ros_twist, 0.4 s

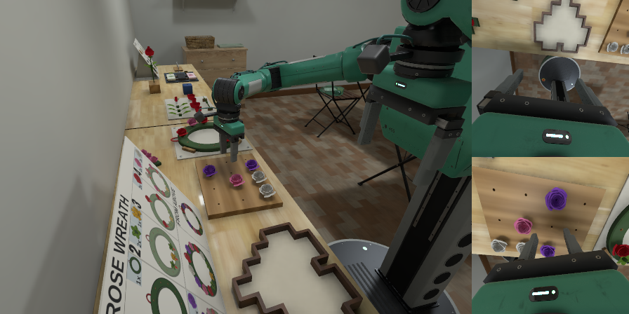R 574 -241 99, 0 0 -100, 35 -94 0, 54. L 409 199 326, 0 0 -100, 0 -100 0, 110. Camera 715 477 520, -19 -84 -51, -98 22 1

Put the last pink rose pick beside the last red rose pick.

right_twist: {linear: {x: -0.034, y: 0.150, z: -0.003}, angular: {x: 0.00, y: 0.00, z: -0.01}}
right_gripper: {position: 0.054}
left_twist: {linear: {x: 0.000, y: 0.002, z: 0.000}, angular: {x: 0.00, y: 0.00, z: 0.00}}
left_gripper: {position: 0.110}
